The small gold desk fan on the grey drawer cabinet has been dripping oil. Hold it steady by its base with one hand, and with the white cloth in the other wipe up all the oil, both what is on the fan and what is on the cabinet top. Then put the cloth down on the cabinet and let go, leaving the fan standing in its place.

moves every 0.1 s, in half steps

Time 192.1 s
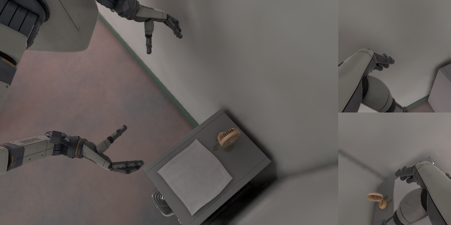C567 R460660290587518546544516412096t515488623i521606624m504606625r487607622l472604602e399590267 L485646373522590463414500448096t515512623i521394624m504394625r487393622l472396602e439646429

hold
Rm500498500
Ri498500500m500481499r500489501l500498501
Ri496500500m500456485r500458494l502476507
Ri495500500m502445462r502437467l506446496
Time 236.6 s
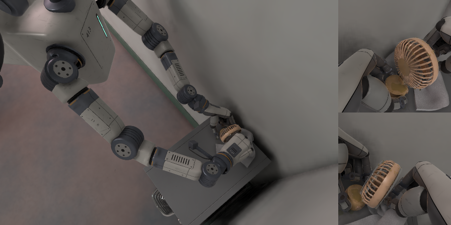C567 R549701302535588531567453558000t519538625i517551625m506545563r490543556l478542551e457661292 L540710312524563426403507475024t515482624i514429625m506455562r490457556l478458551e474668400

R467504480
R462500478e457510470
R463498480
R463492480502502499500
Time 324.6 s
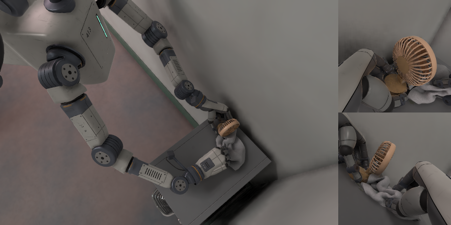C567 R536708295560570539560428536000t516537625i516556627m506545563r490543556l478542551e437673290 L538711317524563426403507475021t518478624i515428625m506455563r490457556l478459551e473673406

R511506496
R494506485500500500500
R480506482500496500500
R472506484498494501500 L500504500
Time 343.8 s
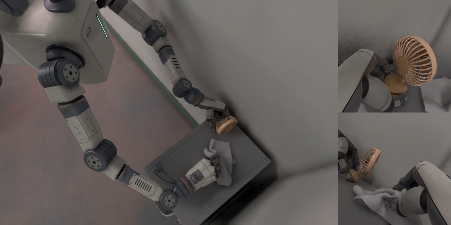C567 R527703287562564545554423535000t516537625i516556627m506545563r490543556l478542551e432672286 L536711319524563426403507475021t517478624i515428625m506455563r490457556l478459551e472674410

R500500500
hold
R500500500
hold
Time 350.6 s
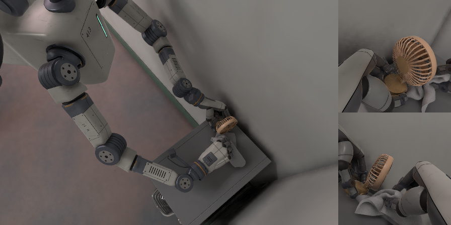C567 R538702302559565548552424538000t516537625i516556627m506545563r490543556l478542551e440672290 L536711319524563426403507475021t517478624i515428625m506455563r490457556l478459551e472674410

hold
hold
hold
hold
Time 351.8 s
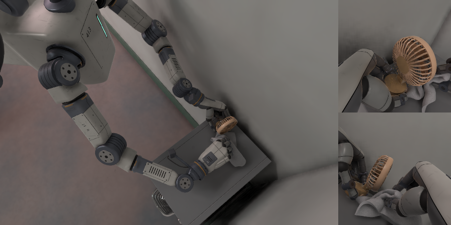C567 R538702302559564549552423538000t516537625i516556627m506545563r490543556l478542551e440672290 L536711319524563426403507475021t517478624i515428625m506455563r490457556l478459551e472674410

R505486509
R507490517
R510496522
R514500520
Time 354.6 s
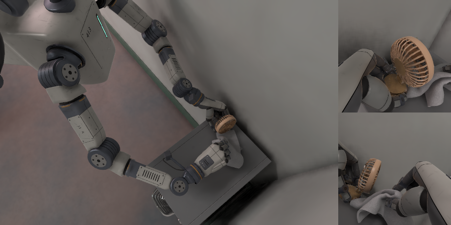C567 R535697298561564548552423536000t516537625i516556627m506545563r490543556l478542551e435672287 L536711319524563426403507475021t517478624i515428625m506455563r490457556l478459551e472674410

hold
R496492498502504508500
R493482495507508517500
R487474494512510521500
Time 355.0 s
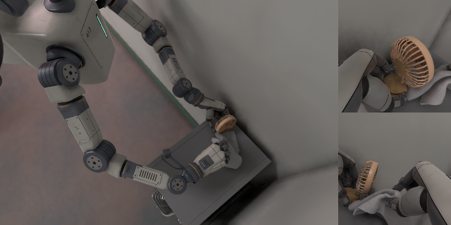C567 R533695298557567548560426531000t516537625i516556627m506545563r489543556l478542551e432671285 L536711319524563426403507475021t517478624i515428625m506455563r490457556l478459551e472674410

R486470492514510524500
R485466490516512528500
R484466493516512528500
R484466493513512527500
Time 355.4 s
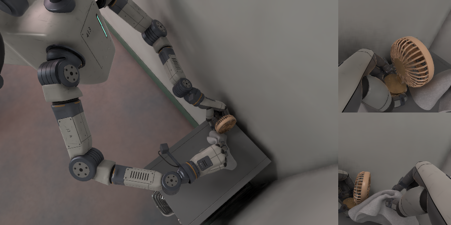C567 R530688296549571551574436519000t515537625i516556627m506545563r490543556l478542551e425665278 L536711319524563426403507475021t517478624i515428625m506455563r490457556l478459551e472674410

R484468493514512529500
R484468493516512528500e482442464
R485470495515514526500
R484472505515516526500
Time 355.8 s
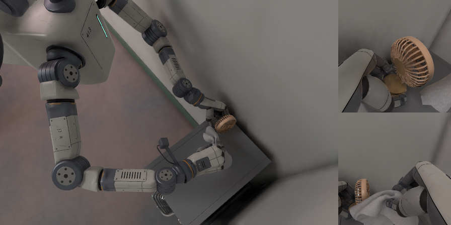C567 R526681295538575555588453503000t514537625i516555627m506545563r489543556l478542551e421652270 L536711319524563426403507475021t517478624i515428625m506455563r490457556l478459551e472674410

R483476515517518525500
R482480517516518523500
R482482517516518523500
R481480518516520523500
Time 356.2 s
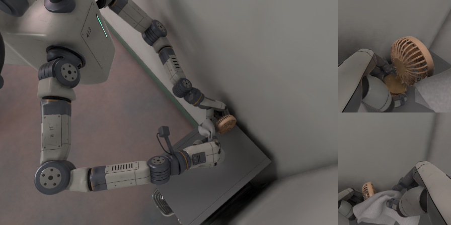C567 R521676299532574559594470486000t513537625i516555627m506545563r490543556l478542551e418640266 L536711319524563426403507475021t517478624i515428625m506455563r490457556l478459551e472674410

R482480520516520523500
R482480520517520525500
R482482517516518523500
R486484515514516520500
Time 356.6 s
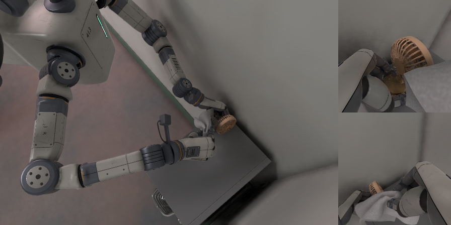C567 R517672303529572563595489470000t512537625i516555626m506545563r489543556l478542551e415632264 L536711319524563426403507475021t517478624i515428625m506455563r490457556l478459551e472674410

R487486514513516518500
R490488511509512516500t508541478
R493492508507508512500
R496496505
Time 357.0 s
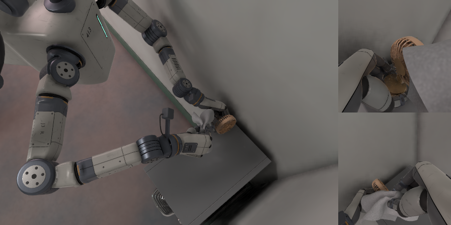C567 R515670306527571565592500462000t511537625i516554626m506545563r490543556l478542551e414631264 L536711319524563426403507475021t517478624i515428625m506455563r490457556l478459551e472674410

hold
hold
hold
hold
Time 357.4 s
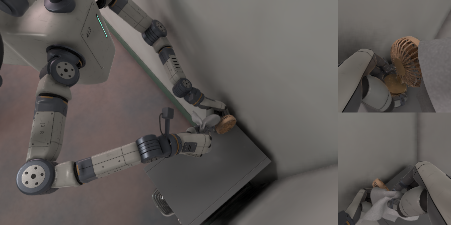C567 R515669306527571565592500462000t511537625i516554626m506545563r489543556l478542551e414631264 L536711319524563426403507475021t517478624i515428625m506455563r490457556l478459551e472674410

hold
hold
hold
hold
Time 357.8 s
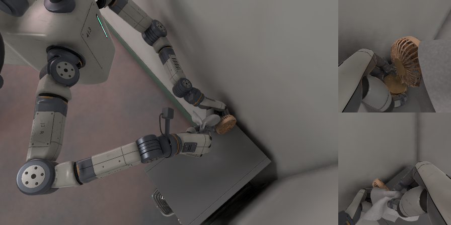C567 R515669306527571565592500462000t511537625i516554626m506545563r489543556l478542551e414631264 L536711319524563426403507475021t517478624i515428625m506455563r490457556l478459551e472674410

hold
hold
hold
hold
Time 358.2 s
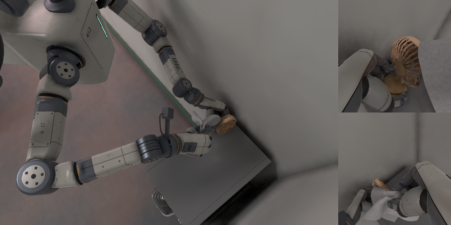C567 R515669306527571565592500462000t511537625i516554626m506545563r490543556l478542551e414631264 L536711319524563426403507475021t517478624i515428625m506455563r490457556l478459551e472674410

hold
hold
hold
hold
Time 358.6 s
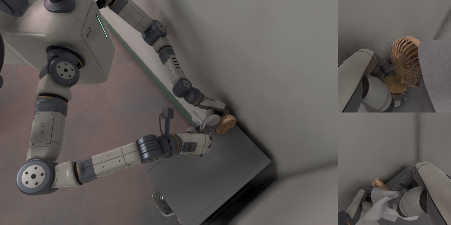C567 R515669306527571565592500462000t511537625i517554626m506545563r489543556l478542551e414631264 L536711319524563426403507475021t517478624i515428625m506455563r490457556l478459551e472674410

R501504509500504500500
R499508519500506500500
R498512529498508501500
R501512534498510501500
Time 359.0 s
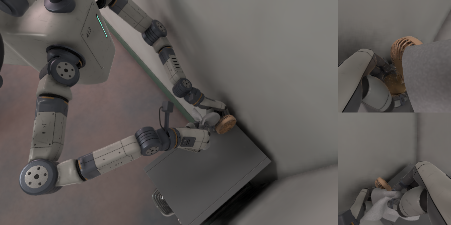C567 R515671310530572563590500457000t511537625i517554626m506545563r489543556l478542551e415632264 L536711319524563426403507475021t517478624i515428625m506455563r490457556l478459551e472674410

R513514530498508501500
R523514524498508501500
R528514521497508502500
R527514519497506502500
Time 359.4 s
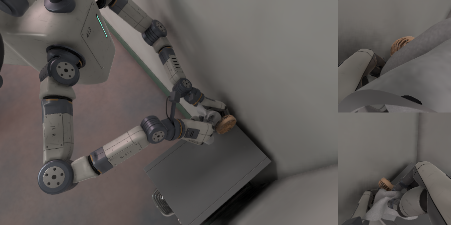C567 R519674315532573560588500452000t511538625i517555626m506545563r489543556l478542551e421639266 L536711319524563426403507475021t517478624i515428625m506455563r490457556l478459551e472674410

R525512515498504501500
R521510513498504501500
R516510512
R512508509498502501500
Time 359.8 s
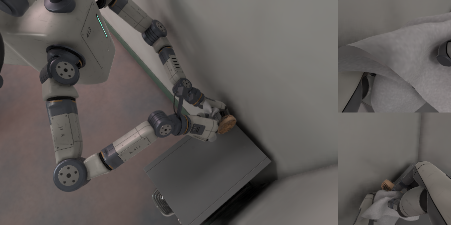C567 R524677318533574558586500450000t511538625i517555626m506545563r489543556l478542551e427644268 L536711319524563426403507475021t517478624i515428625m506455563r490457556l478459551e472674410

R507504505
hold
hold
hold
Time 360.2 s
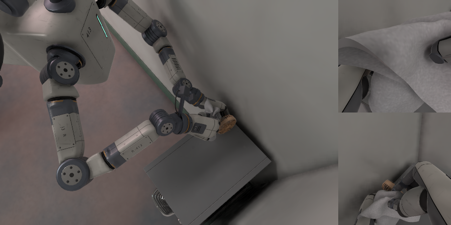C567 R525677319534574558586500449000t511538625i517555626m506545563r490543556l478542551e428645268 L536711319524563426403507475021t517478624i515428625m506455563r490457556l478459551e472674410

hold
hold
hold
hold
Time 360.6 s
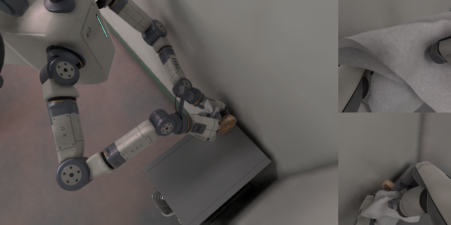C567 R525677319534574558586500449000t511538625i517555626m506545563r489543556l478542551e428645268 L536711319524563426403507475021t517478624i515428625m506455563r490457556l478459551e472674410

hold
hold
hold
hold
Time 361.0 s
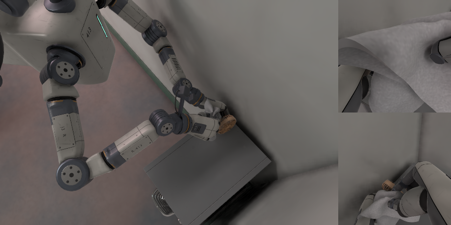C567 R525677319534574558586500449000t511538625i517555626m506545563r490543556l478542551e428645268 L536711319524563426403507475021t517478624i515428625m506455563r490457556l478459551e472674410

hold
R506504503
R513508506
R518510511e518510508
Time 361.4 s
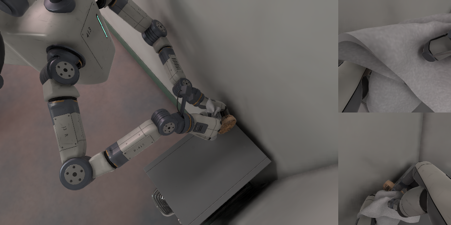C567 R526678320533574558586500450000t511538625i517555626m506545563r489543556l478542551e429646269 L536711319524563426403507475021t517478624i515428625m506455563r490457556l478459551e472674410

R521512516499502498500e522512510
R523512516
R522512515
R524510514
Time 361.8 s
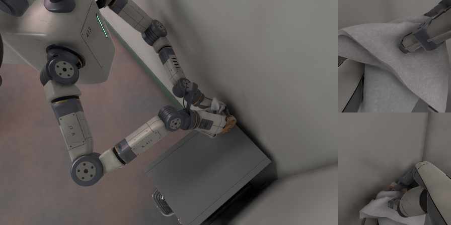C567 R531680323534574557586500449000t511538625i517555626m506545563r490543556l478542551e434650272 L536711319524563426403507475021t517478624i515428625m506455563r490457556l478459551e472674410

R524508514
R526506513
R525504511
R519504501
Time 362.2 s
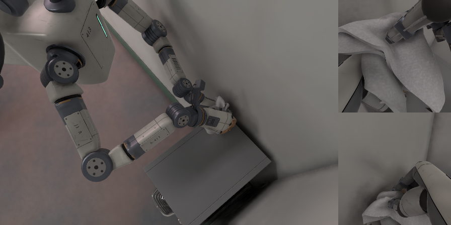C567 R537682326534574557586500449000t511538625i517555626m506545563r489543556l478542551e440652275 L536711319524563426403507475021t517478624i515428625m506455563r490457556l478459551e472674410

R511502487
R496502481
R483502482
R478502485
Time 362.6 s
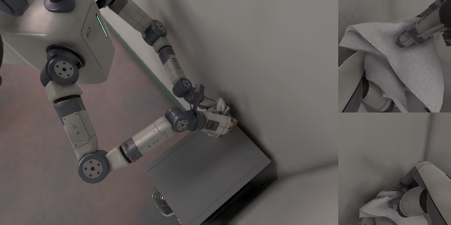C567 R535682322535574557586500449000t511538625i517555626m506545563r489543556l478542551e438652274 L536711319524563426403507475021t517478624i515428625m506455563r490457556l478459551e472674410

R481500488
R485502490
R489502493
hold
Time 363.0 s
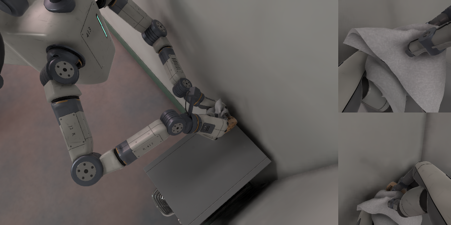C567 R532682320535574557586499449000t511538625i517555626m506545563r489543556l478542551e434650272 L536711319524563426403507475021t517478624i515428625m506455563r490457556l478459551e472674410

R499500498
hold
hold
hold
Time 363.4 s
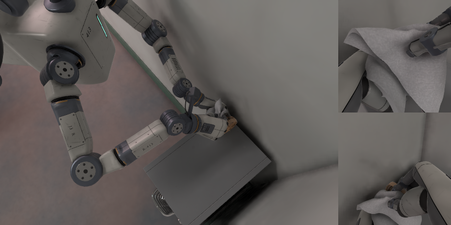C567 R532682320535574557586500449000t511538625i517555626m506545563r489543556l478542551e434650272 L536711319524563426403507475021t517478624i515428625m506455563r490457556l478459551e472674410

hold
hold
hold
hold
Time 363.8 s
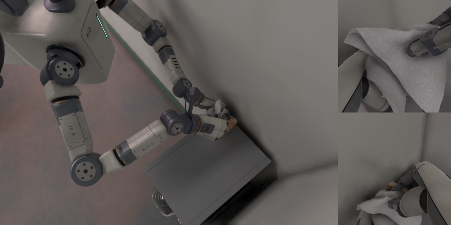C567 R532682320535574557586500449000t511538625i517555626m506545563r489543556l478542551e434650272 L536711319524563426403507475021t517478624i515428625m506455563r490457556l478459551e472674410

hold
hold
hold
R493504495
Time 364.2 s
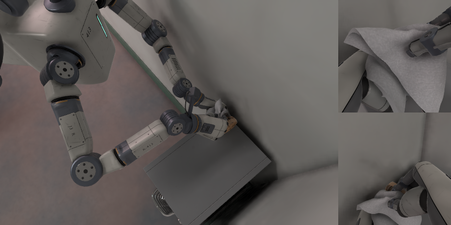C567 R532682320535574557586500449000t511538625i517555626m506545563r489543556l478542551e434650272 L536711319524563426403507475021t517478624i515428625m506455563r490457556l478459551e472674410

R486508492500498500500
R480512489
R477514488
R477518488
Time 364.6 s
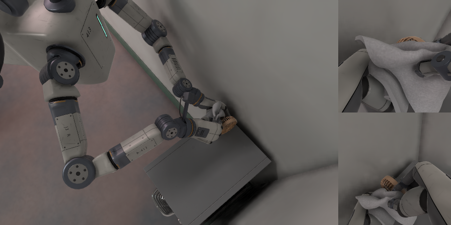C567 R527685318534574558586499449000t511538625i517555626m506545563r489543556l478542551e430648270 L536711319524563426403507475021t517478624i515428625m506455563r490457556l478459551e472674410

R482520489
R494508497
R506494503
R517486509
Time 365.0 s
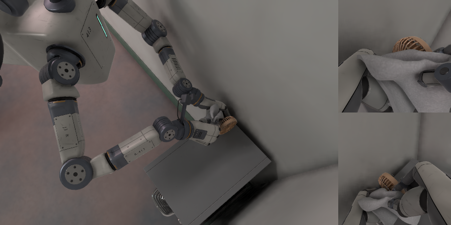C567 R526686317534574558586499449000t511538625i517555626m506545563r489543556l478542551e428648269 L536711319524563426403507475021t517478624i515428625m506455563r490457556l478459551e472674410

R523486512
R527486514
R527488514
R526492517
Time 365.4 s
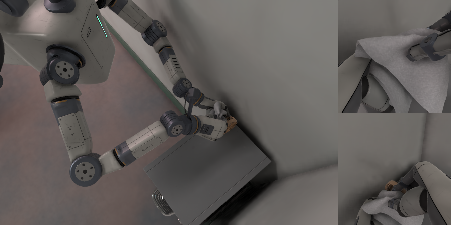C567 R532683320534574558586500450000t511538625i517555626m506545563r489543556l478542551e434650272 L536711319524563426403507475021t517478624i515428625m506455563r490457556l478459551e472674410

R527498519
R524502521i509458474
R517504520
R505508516
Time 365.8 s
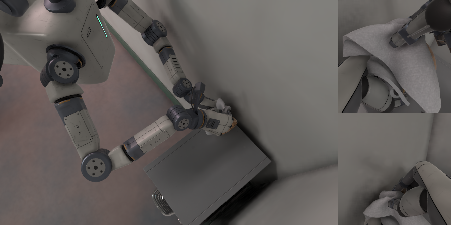C567 R536683325534574558586500450000t511538625i516555626m506545563r489543556l478542551e439653275 L536711319524563426403507475021t517478624i515428625m506455563r490457556l478459551e472674410

R492510509
R480506498
R474502487
R473504481
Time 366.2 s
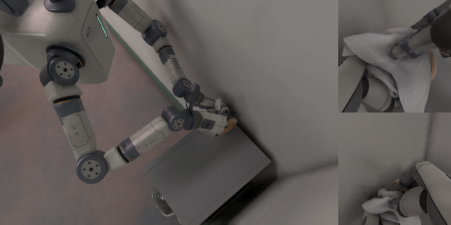C567 R532684324534574557586499449000t511538625i516555626m506545563r489543556l478542551e436653274 L536711319524563426403507475021t517478624i515428625m506455563r490457556l478459551e472674410

R474506483
R474508483
R474508483
R476502482
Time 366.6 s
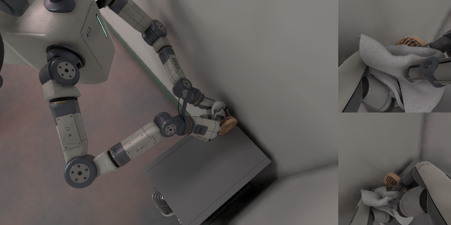C567 R527686320534574558586499449000t511538625i516555626m506545563r489543556l478542551e430650271 L536711319524563426403507475021t517478624i515428625m506455563r490457556l478459551e472674410

R476496482
R474490483
R474490483
R478488483501498502500
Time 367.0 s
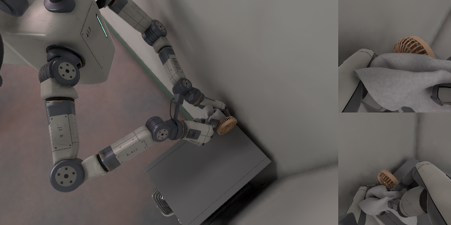C567 R520684316534574558586500449000t511538625i516555626m506545563r489543556l478542551e424645268 L536711319524563426403507475021t517478624i515428625m506455563r490457556l478459551e472674410

R477486481
R481484479502496499500
R486486476502492499500
R489486474503490498500
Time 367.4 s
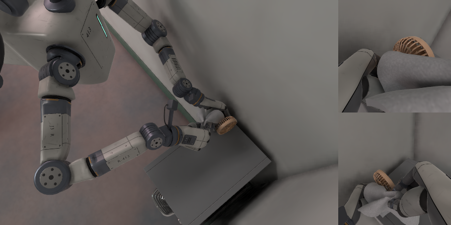C567 R516680311532573560588500453000t511538625i516555626m506545563r489543556l478542551e419638265 L536711319524563426403507475021t517478624i515428625m506455563r490457556l478459551e472674410

R491484473503492498500
R491482473504492500500
R489482474503492501500
R489486477502492499500
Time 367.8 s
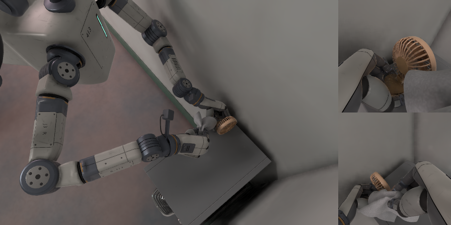C567 R514676306528572563591500459000t511537625i516555626m506545563r489543556l478542551e415632264 L536711319524563426403507475021t517478624i515428625m506455563r490457556l478459551e472674410

R491488480502492499500
R495492484502494499500
R497492490502496499500
R497496495
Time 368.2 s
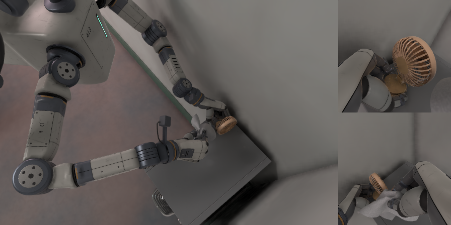C567 R513674303527571565593500462000t511537625i516555626m506545563r489543556l478542551e412629264 L536711319524563426403507475021t517478624i515428625m506455563r490457556l478459551e472674410

hold
hold
hold
hold
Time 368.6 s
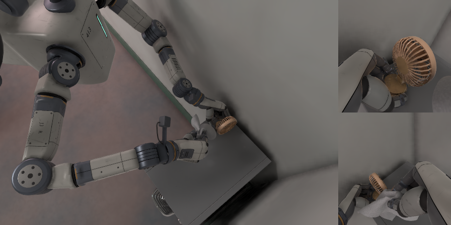C567 R513674303527571565593500462000t511537625i516555626m506545563r489543556l478542551e412629264 L536711319524563426403507475021t517478624i515428625m506455563r490457556l478459551e472674410

hold
hold
hold
hold
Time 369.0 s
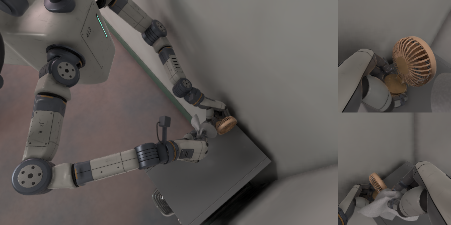C567 R513674303527571565593500462000t511537625i516555626m506545563r489543556l478542551e412629264 L536711319524563426403507475021t517478624i515428625m506455563r490457556l478459551e472674410

hold
hold
hold
hold
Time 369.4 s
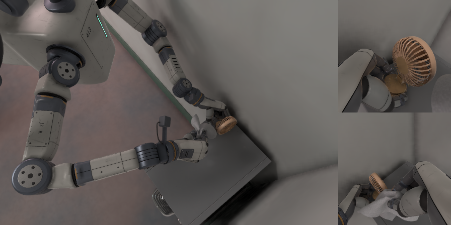C567 R513674303527571565593500462000t511537625i516555626m506545563r489543556l478542551e412629264 L536711319524563426403507475021t517478624i515428625m506455563r490457556l478459551e472674410

hold
hold
hold
hold
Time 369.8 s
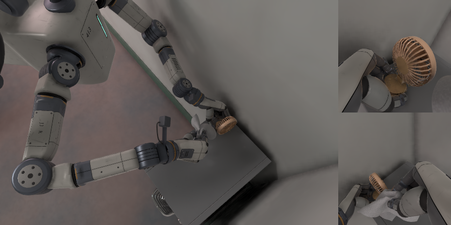C567 R513674303527571565593500462000t511537625i516555626m506545563r489543556l478542551e412629264 L536711319524563426403507475021t517478624i515428625m506455563r490457556l478459551e472674410

hold
hold
hold
hold
